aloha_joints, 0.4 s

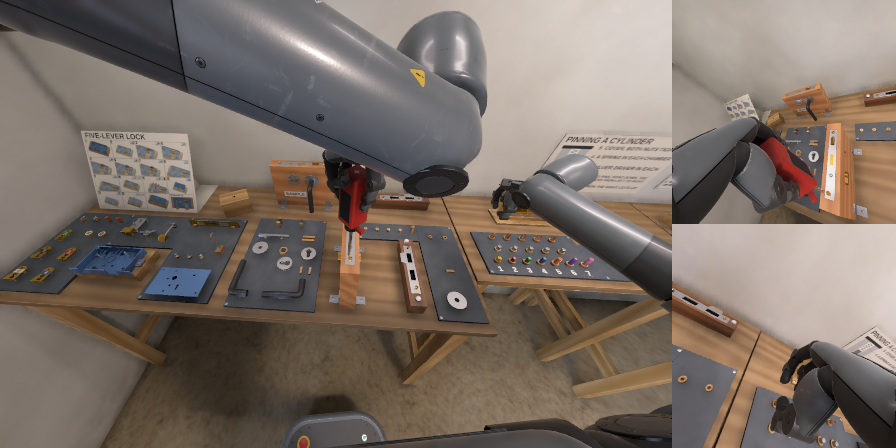R joints 12 78 -14 98 54 -61 44, 588 -524 163, 0 0 -100, 92 -39 0, 8, tips 18 29 108, 25 63 109, 6 44 75, -13 40 66. L joints 142 38 -98 117 109 -86 130, 438 -61 368, -1 0 -100, -83 -55 0, 35, tips 17 -21 123, 26 -72 125, 6 -72 124, -14 -43 56. Torso joints 704. Base. Camera 131 -6 612, 70 -5 -71, -7 -100 0
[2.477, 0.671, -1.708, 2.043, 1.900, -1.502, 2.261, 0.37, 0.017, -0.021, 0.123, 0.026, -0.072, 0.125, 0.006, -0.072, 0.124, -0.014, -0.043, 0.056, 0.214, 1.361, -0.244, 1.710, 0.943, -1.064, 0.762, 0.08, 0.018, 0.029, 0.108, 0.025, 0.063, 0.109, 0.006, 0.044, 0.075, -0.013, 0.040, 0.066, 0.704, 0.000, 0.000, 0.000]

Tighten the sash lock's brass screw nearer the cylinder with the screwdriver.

[2.477, 0.674, -1.708, 2.060, 1.890, -1.491, 2.283, 0.21, 0.024, -0.068, 0.102, 0.024, -0.047, 0.116, 0.006, -0.048, 0.114, -0.013, -0.043, 0.056, 0.212, 1.362, -0.243, 1.712, 0.942, -1.064, 0.763, 0.09, 0.018, 0.029, 0.108, 0.025, 0.063, 0.109, 0.006, 0.044, 0.076, -0.013, 0.040, 0.066, 0.704, 0.000, 0.000, 0.000]
